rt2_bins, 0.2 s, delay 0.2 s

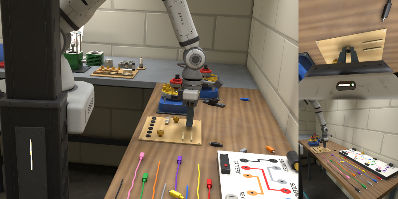R 61 -465 28, 0 0 -100, -98 22 0, 13. Base. Camera -1195 -299 473, 96 -2 -28, -1 -100 4

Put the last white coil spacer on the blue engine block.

0 159 139 142 128 128 128 255 128 128 128
